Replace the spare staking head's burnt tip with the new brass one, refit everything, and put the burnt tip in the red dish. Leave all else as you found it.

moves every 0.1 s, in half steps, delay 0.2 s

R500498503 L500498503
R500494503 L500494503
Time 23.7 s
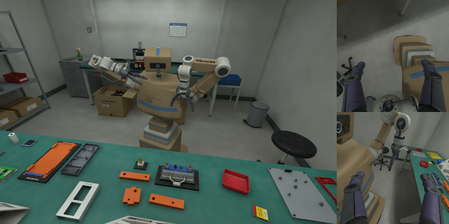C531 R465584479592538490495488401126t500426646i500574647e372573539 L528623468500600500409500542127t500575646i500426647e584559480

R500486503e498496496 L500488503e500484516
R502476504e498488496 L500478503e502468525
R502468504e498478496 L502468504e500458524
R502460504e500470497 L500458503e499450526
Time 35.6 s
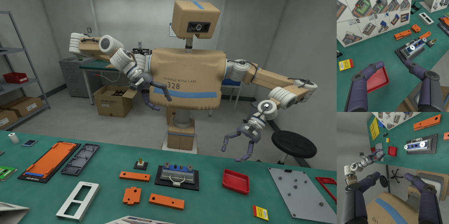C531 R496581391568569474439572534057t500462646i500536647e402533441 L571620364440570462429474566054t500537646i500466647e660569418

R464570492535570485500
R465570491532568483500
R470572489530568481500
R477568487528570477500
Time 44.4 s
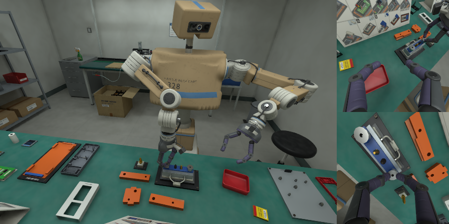C531 R505639367500600499429499429011t500487644i500515645e471543406 L571620364440570462429474566058t500538646i500463647e660569418

R499506507503594500500t500489503i500509502
R499506507503616500500t500487503i500511502
R500506506501622501500t500485504i500511503
R500506506500624503500t500484504i500504501
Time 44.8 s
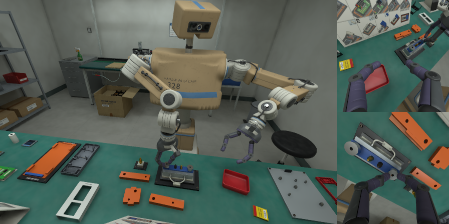C531 R504639368500600501403501477020t500485643i500521646e470547405 L571620364440570462429474566058t500538646i500463647e660569418

R499504504499622501500t500493502
R499500504499620501500t500499500i500498499e501516499
R498498506500624500500t500502500e506506500
R499496504500620500500t500503499i500499500e504502501
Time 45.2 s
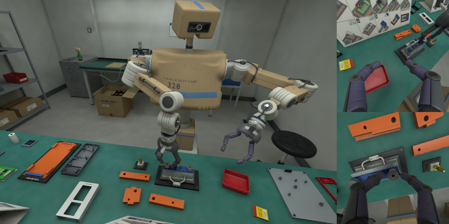C531 R505641368500600501423499564037t500471647i500525647e469552404 L571620364440570462429474566058t500538646i500463647e660569418

R497498503500620500500t500503499e506500502
R498502506501620501500e509506502
R497496503500622503500t500501500e510502501
R496500504499620501500e503504500
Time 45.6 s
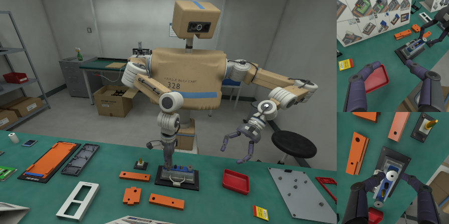C531 R505641368500600501501499600033t500475646i500524647e469552404 L571620364440570462429474566058t500538646i500463647e660569418

R496498504500622500500e500504500
R498498506500620500500e504500498
R499500504500618500500e506500500
R499498504500622500500e504502501
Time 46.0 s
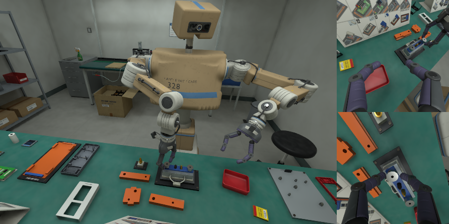C531 R504641368500600501578499562032t500475646i500524647e469552404 L571620364440570462429474566058t500538646i500463647e660569418

R497498503501622501500e510506501
R497498503501622501500e510506501
R499498504500620500500e503502500
R497498500499624501500e506504502
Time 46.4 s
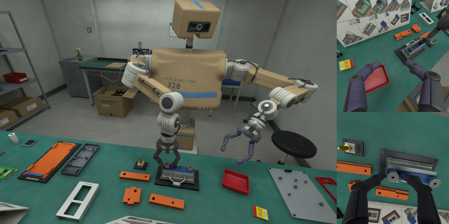C531 R504641369500600501598500479029t500475646i500521646e469552404 L571620364440570462429474566058t500538646i500463647e660569418

R499500501499622501500e507502504
R499498504500620500500e503502503
R496496504500614500500
R496496504500574500500e503504500
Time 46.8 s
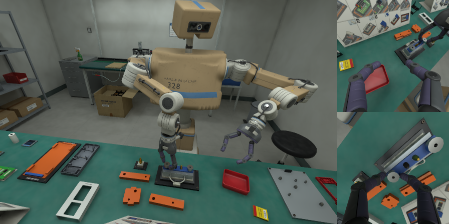C531 R505641368500600501544501410032t500475646i500524647e469552404 L571620364440570462429474566058t500538646i500463647e660569418

R497498503500528500500
hold
hold
Rt500505500i500495500
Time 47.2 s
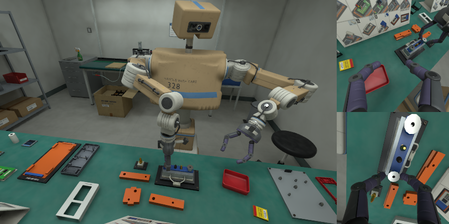C531 R505641368500600501512501401032t500475646i500524647e469553404 L571620364440570462429474566058t500538646i500463647e660569418

R496498502497500500500
Rt500505500i500495500
R497498503499492501500t500503498i500492497
R498498506500450500500t500511495i500481492
R499496504500406500500t500517492i500473487
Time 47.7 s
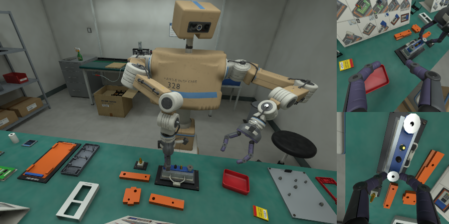C531 R504641368500600500513500401025t500480646i500521647e469552404 L571620364440570462429474566058t500538646i500463647e660569418

R497496503500382500500t500517493i500472487
R498496506500376500500t500517493i500472487
R498494506500378500500t500519492i500471486
R498496506500382500500i500470486
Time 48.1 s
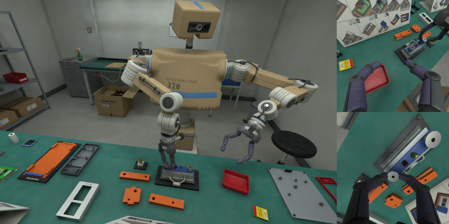C531 R504641368500600500573500432021t500482645i500519646e469549405 L571620364440570462429474566058t500538646i500463647e660569418

R498496506500378500500e509494502
R498496506501376501500
R499496504501380501500e510502501
R498496506500380500500e507504501
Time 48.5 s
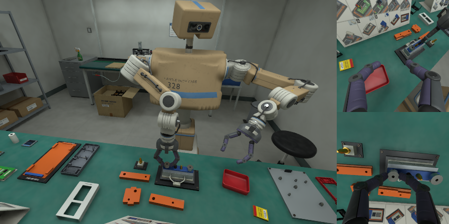C531 R504641368500600500599500514021t500482645i500519646e470546405 L571620364440570462429474566058t500538646i500463647e660568418

R498496506500380500500e503504500
R498496506500378500500e506506500
R498496506500380500500e507502501
R498496506500378500500e507500501
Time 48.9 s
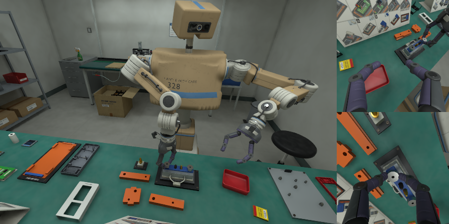C531 R504641368500600500551500586021t500481645i500519646e470546405 L571620364440570462429474566058t500538646i500463647e660569418

R498496506499380501500e507500501
R498496506500378500500e501506499
R496496504500382500500i500472487e501508499
R496496504500380500500e507502501
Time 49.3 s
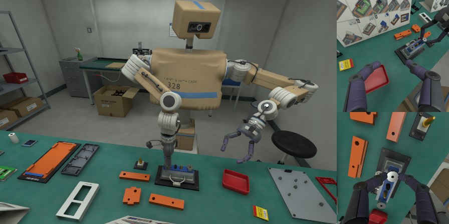C531 R504641368500600500464500593021t500480645i500518646e470546405 L571620364440570462429474566058t500538646i500463647e660569418

R498496506500378500500e507502501
R498496506500378500500e507504501
R496496504500378500500e507502501
R498496506500376500500i500473488e507502501
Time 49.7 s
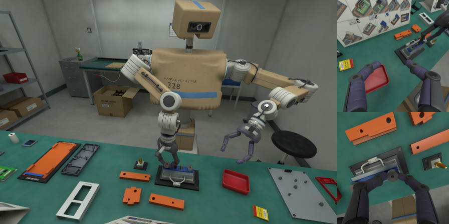C531 R504641368500600500405500531021t500481645i500518646e470546405 L571620364440570462429474566058t500538646i500463647e660569418

R498496506500380500500
R498496506500388500500
R498496506500430500500t500518493i500474488e509494502
R496496504500474500500
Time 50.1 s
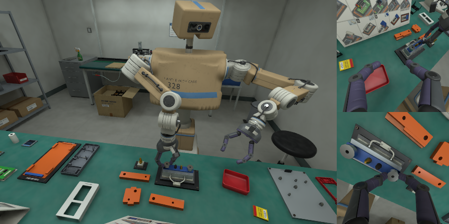C531 R504641368500600500417500445021t500481645i500519646e471543406 L571620364440570462429474566058t500538646i500463647e660569418

Rt500517493i500475488
Rt500516493i500475489
Rt500512496i500482493
R498492506t500504499i500493498
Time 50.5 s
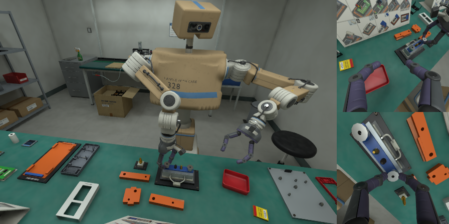C531 R504641368500600500430500428021t500481645i500519646e471543406 L571620364440570462429474566058t500538646i500463647e660569418

R498488506500510500500t500499500i500501500
R496490504500550500500t500497500i500503500
R497492503500596500500
R499496501500620500500
R499498501500620500500
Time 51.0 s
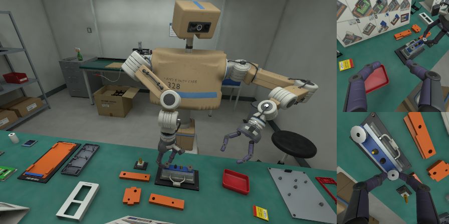C531 R504640368500600500415500448027t500478646i500522647e470544405 L571620364440570462429474566058t500538646i500463647e660569418

R499500504500620500500t500499500i500501500
R496498504500620500500
R497498503500622500500
R499498504500620500500e504510498
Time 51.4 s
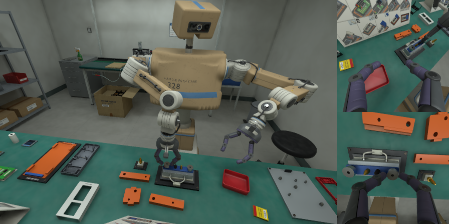C531 R504640368500600500406500534029t500477646i500523647e469550404 L571620364440570462429474566058t500538646i500463647e660569418

R499498504499620501500e508500499
R497496503499620501500t500499500e507498498
R499498504500620500500e507500498
R499498504500620500500e505502497
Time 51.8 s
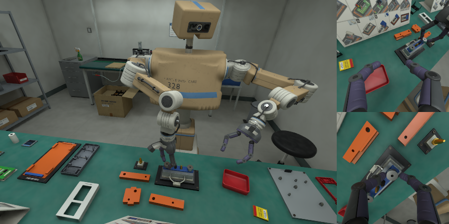C531 R504640368500600500468500595030t500477646i500523647e469551404 L571620364440570462429474566058t500538646i500463647e660568418

R499496504500622500500i500501500e507504501
R497496503500622500500e507502501
R497498503499620499500e503500503
R499498504499620499500e503502503
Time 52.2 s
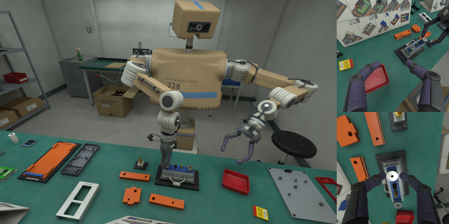C531 R504640368500600500554500584031t500476646i500524647e469551404 L571620364440570462429474566058t500538646i500463647e660569418

R497498503500622500500e507502498
R497496503500620500500e507502498
R499498504500620500500e505504497
R499498504500622500500e506502500
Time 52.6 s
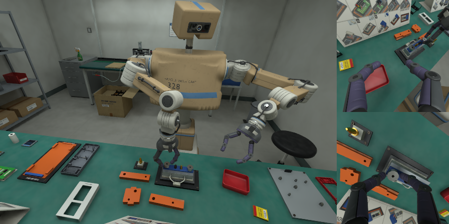C531 R504640368500600500599500510031t500476646i500524647e469551404 L571620364440570462429474566058t500538646i500463647e660568418

R497498503499620499500e503500500
R497496503499620499500e501504501
R497496503499620499500e503504500
R499500504500612500500
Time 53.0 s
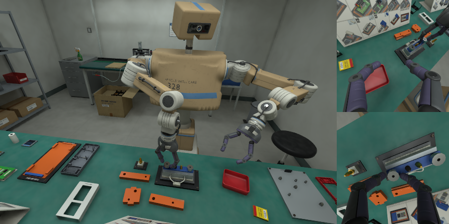C531 R504639368500600500570500429031t500476646i500524647e468551404 L571620363440570462429474566058t500538646i500463647e660568418

R497496503500572500500
R498500506500528500500
hold
hold
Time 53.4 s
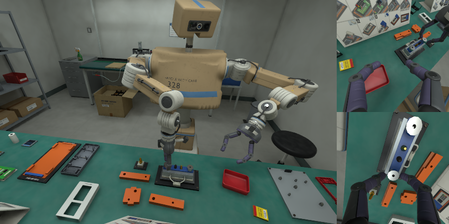C531 R504640368500600500513500401031t500476646i500524647e468553404 L571620364440570462429474566058t500538646i500463647e660568418

R499502501t500504501i500495500
R499506501500500497500
Rt500505500i500495500
R497500503500490500500t500505498i500492497
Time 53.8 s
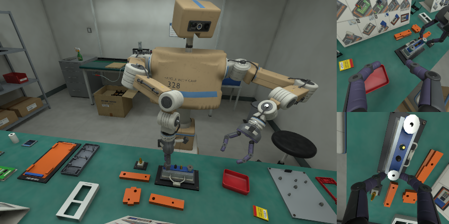C531 R504640368500600500512500401027t500478646i500522647e468554404 L571620364440570462429474566058t500538646i500463647e660568418

R497498503500450500500t500512495i500481492
R499498504500406500500t500516493i500475489e508478499
R499498504500384500500
R499496504500380500500t500517492i500474488
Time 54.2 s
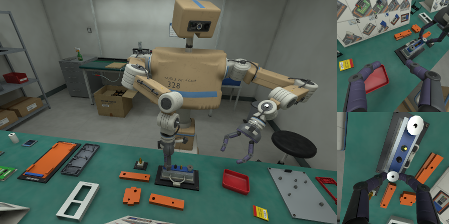C531 R504641368501600500536500407022t500481646i500519646e469552404 L571620364440570462429474566058t500538646i500463647e660568418

R499496504499380499500t500518492i500472487
R499496504499378499500t500520491i500470486
R499496504500380500500e509490502
R499496504500378500500e507500501
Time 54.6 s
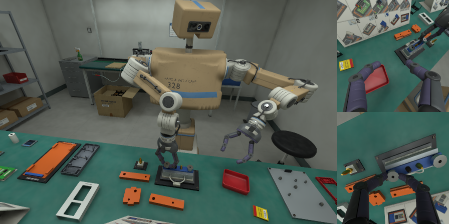C531 R504641368501600500595499470021t500481645i500519646e470546405 L571620364440570462429474566058t500538646i500463647e660568418

R499496504500378500500e507500501
R498496506499380501500e507502501
R498496506499380501500e503500500
R497496503500380500500e501504499
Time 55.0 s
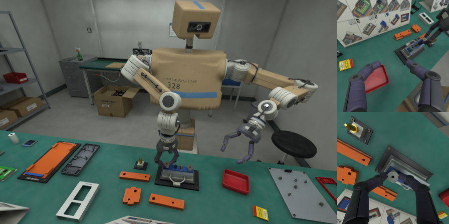C531 R504641368500600500583499556021t500481645i500518646e470546405 L571620364440570462429474566058t500538646i500463647e660569418

R497496503500378500500t500520492i500472487e501504499
R496496504500380500500e503500500
R498496506500380500500e503500500
R499496504500380500500e506506500
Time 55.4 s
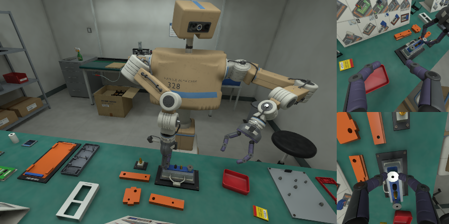C531 R504641368500600500508500600021t500481645i500518646e470546405 L571620364440570462429474566058t500538646i500463647e660569418

R497496503499380499500t500519492i500474488e503506500
R497496503499382499500e504498501
R497496503497378500500t500518493i500475489e503502500
R499496504499378501500e506504500
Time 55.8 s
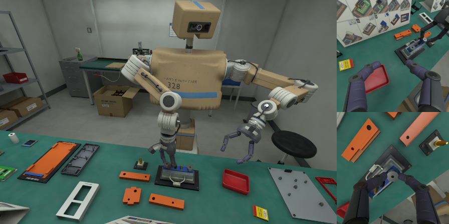C531 R504641368501600500428500569021t500480646i500518646e470546405 L571620364440570462429474566058t500538646i500463647e660569418

R499496504500378500500e506506500
R499496504500378500500
R497496503500380500500t500517493i500476489e507498501
R499496504500390500500i500476490
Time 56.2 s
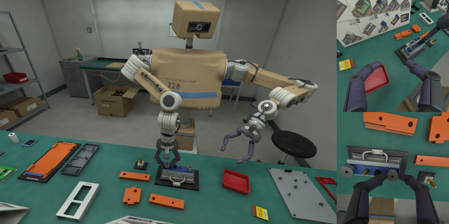C531 R504641368500600500401500485021t500481645i500518646e471545405 L571621364440570462429474566058t500538646i500463647e660569418

R499496504500430500500t500516493i500477490
R499496504500472500500
hold
Rt500515494
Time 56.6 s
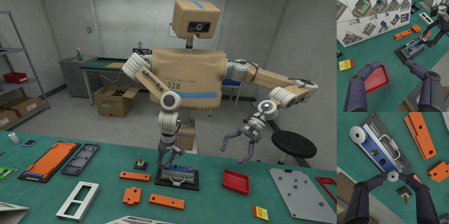C531 R504641368500600500430500429021t500481645i500519646e472544406 L571620364440570462429474566058t500538646i500463647e660568418

Rt500511496i500482493
R497492503t500504499i500494498
R497488503499508499500t500499500i500501500
R497490503499550499500t500497500i500503500
R497494503500594500500
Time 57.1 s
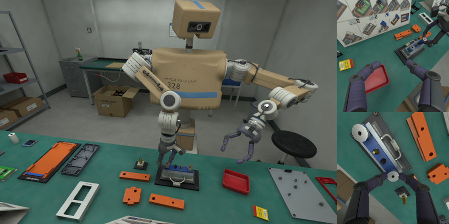C531 R504640368500600500430500429023t500480646i500520646e471543406 L571620364440570462429474566058t500538646i500463647e660569418

R497498503501618499500
R497498503500622500500i500501500
R497498503500622500500t500499500i500501500
R499498504500622500500i500501500
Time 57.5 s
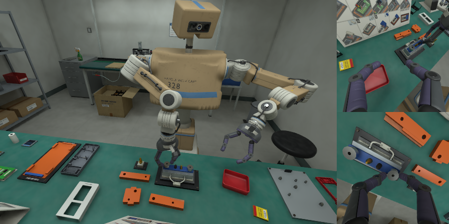C531 R504640368501600500401501490028t500477646i500522646e469548405 L571620364440570462429474566058t500538646i500463647e660569418

R498498506501620501500t500499500e507518498
R499498504501622501500t500499500e511506499
R497496503500622500500e506498500
R497496503500618500500e504500498
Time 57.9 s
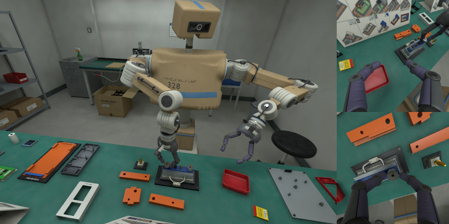C531 R504640368500600500430500572030t500476646i500523646e469551404 L571620364440570462429474566058t500538646i500463647e660569418

R499498504500618500500e507502501
R499498504500622500500
R497496503500622500500e504504498
R497498503500622500500e509500502
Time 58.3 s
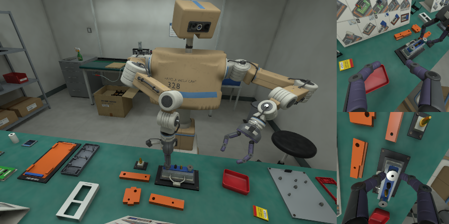C531 R504640368500600500512500599031t500476646i500523646e468552404 L571621364440570462429474566058t500538646i500463647e660569418

R499498504500620500500e507496498
R497498503500620500500e507500501
R497496503501620499500e506500502
R499498504501620499500e504504498
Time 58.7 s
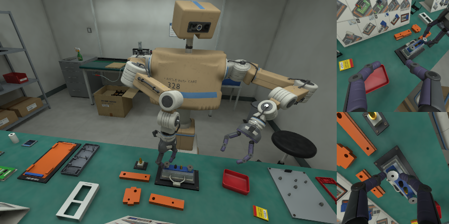C531 R504640368500600500585500552031t500476646i500523646e469551404 L571620364440570462429474566058t500538646i500463647e660569418

R497496503500622500500e506502500
R497498503500620500500e504504498
R499498504500620500500e506502500
R499498504500620500500e507500501
